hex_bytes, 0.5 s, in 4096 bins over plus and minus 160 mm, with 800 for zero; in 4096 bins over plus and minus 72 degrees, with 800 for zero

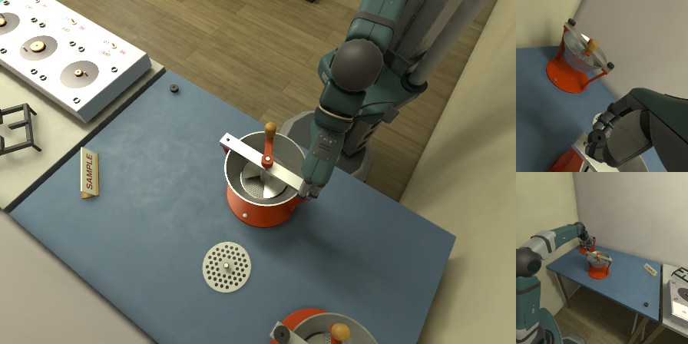R 127 530 225, 1 100 1, -43 1 -90, 19, tips 15 29 124, 21 63 125, 4 63 126. Camera 741, 3 90 43, 100 -3 0

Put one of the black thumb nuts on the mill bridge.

80E80285A800800800F56800800800800800800800800800
